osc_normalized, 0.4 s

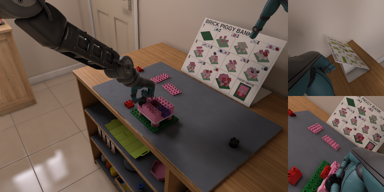R 102 -167 86, -2 1 -100, -4 100 1, 8, tips 18 31 106, 18 63 108, 6 44 66, -10 41 59. L 459 -29 406, 0 0 -100, -100 0 0, 96, tips 15 12 123, 21 -106 124, 4 -106 125, -13 -107 122. Base. Camera 680 -590 614, -66 49 -58, 60 80 -1

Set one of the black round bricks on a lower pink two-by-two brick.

[0.001, 0.005, -0.026, 0.000, 0.000, 0.000, 0.92, 0.000, 0.000, 0.000, 0.000, 0.000, 0.000, 0.000, 0.000, 0.000, 0.000, 0.000, 0.000, 0.000, 0.000, 0.000, 0.000, 0.000, 0.000, -1.00, 0.000, 0.000, 0.000, 0.000, 0.000, 0.000, 0.000, 0.000, 0.000, 0.000, 0.000, 0.000, 0.000, 0.000, 0.000]
